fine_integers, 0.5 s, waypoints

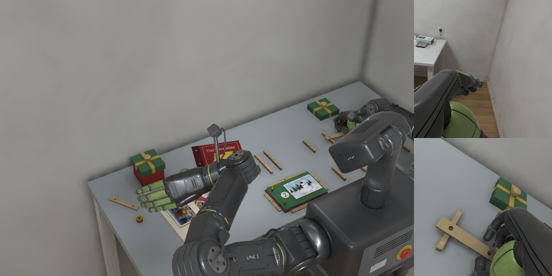R 605 -467 801, 3 14 -99, 100 -4 3, 14, tips 17 26 107, 18 68 108, 6 43 75, -9 40 66, -22 39 59. L 323 418 1215, 73 27 -62, 22 -96 -17, 96, tips 15 12 123, 21 -106 124, 4 -106 125, -13 -107 122, -28 -104 102. Base. Camera -649 838 2250, 66 -38 -64, -50 -87 0
60482,-46650,80129,-22051,-21209,-1797,1424,1693,2622,10650,1754,6755,10778,574,4336,7457,-948,4010,6596,-2155,3889,5926,32304,41826,121516,-26220,-1842,-12125,9600,1504,1198,12309,2111,-10567,12423,396,-10620,12529,-1256,-10690,12154,-2815,-10440,10221,0,0,0

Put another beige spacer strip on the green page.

60481,-46674,80142,-22005,-21112,-1703,504,1744,3144,10649,1797,5821,10791,654,4345,7507,-984,4023,6527,-2138,3889,5927,32277,41815,121526,-26220,-1849,-12138,9600,1502,1195,12310,2112,-10563,12425,396,-10616,12531,-1257,-10692,12153,-2815,-10437,10222,79,-48,-4
